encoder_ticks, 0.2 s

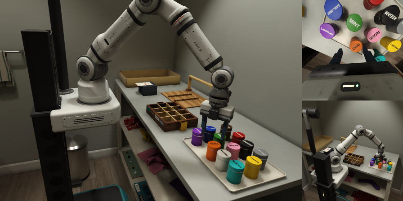R joints 46 41 96 0 43 -81, 453 -414 112, 0 0 -100, 57 -82 0, 64. Torso joints 591. Base. Camera -27 -955 497, 35 87 -36, 93 -36 4
2577,2513,3139,2048,2540,1124,64,591,0,0,2048

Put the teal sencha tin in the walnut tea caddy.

2620,2572,3021,2048,2599,1030,64,591,0,0,2048
